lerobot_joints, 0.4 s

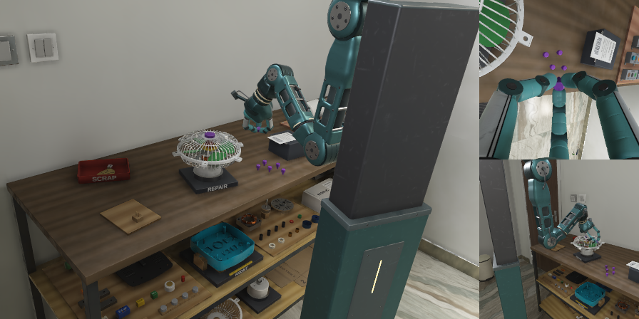R joints -10 -2 131 17 -101 94, 442 39 1023, 49 -31 -81, -3 -94 34, 8, tips 0 -12 152, 10 6 152, -11 7 152. Torso joints 803. Base. Camera -718 627 1530, 82 -37 -44, -38 -92 7
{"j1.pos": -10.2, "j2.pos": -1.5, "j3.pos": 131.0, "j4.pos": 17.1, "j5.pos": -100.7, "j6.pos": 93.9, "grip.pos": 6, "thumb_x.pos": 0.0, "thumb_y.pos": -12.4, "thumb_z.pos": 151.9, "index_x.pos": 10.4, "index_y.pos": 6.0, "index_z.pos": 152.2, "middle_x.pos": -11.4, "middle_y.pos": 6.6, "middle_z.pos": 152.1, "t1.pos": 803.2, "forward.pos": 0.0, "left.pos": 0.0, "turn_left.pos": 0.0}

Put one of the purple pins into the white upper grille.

{"j1.pos": -14.8, "j2.pos": -7.7, "j3.pos": 134.2, "j4.pos": 13.3, "j5.pos": -103.7, "j6.pos": 52.9, "grip.pos": 0, "thumb_x.pos": 0.0, "thumb_y.pos": 2.7, "thumb_z.pos": 143.9, "index_x.pos": -8.1, "index_y.pos": -4.9, "index_z.pos": 139.6, "middle_x.pos": 7.3, "middle_y.pos": -4.5, "middle_z.pos": 139.4, "t1.pos": 803.2, "forward.pos": 0.3, "left.pos": 0.0, "turn_left.pos": 0.0}
